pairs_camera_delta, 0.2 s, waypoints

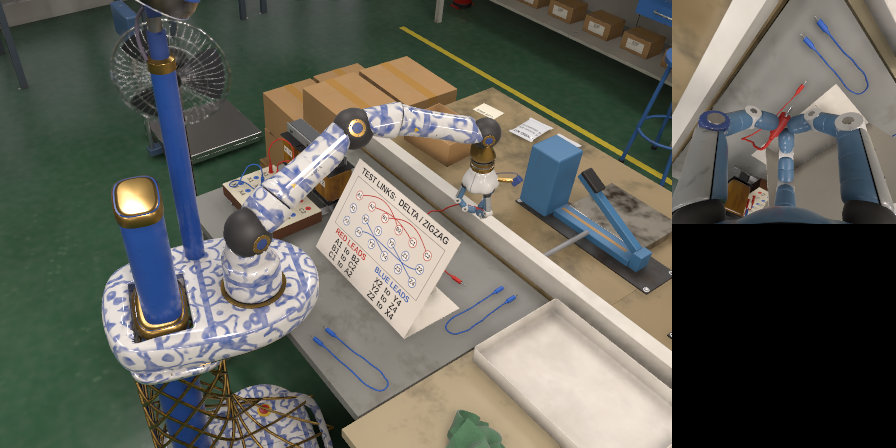R 374 -31 1778, 6 75 66, -67 52 -52, 10, tips 0 -15 132, 9 7 131, -8 8 131. Base. Camera 1359, 1 -76 -65

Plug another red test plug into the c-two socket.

position x=+0 y=-38 z=-34 rotation rx=+0.5 ry=-0.3 rz=-3.2 grip=-10 thumb thumb_x=+0 thumb_y=+4 thumb_z=-2 index index_x=-2 index_y=-3 index_z=-2 middle middle_x=+2 middle_y=-4 middle_z=-2
